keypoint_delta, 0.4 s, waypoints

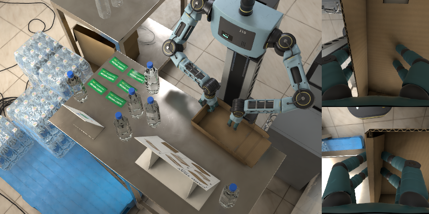R 178 1814 961, 1 100 0, 75 -1 -66, 16, tips 19 -16 128, 19 17 129, -19 17 129, -19 -16 129. L 334 1815 869, 11 98 13, -63 17 -76, 76, tips 18 46 131, 19 -46 131, -19 -46 132, -19 46 131. Base. Camera 1840, -4 88 47, 100 5 0

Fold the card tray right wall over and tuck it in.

R499501500512500491487501513t500517493i500473486m500473486r500529485 L500502499501500502501498502t500500500i500500500m500500500r500502500 B500500500
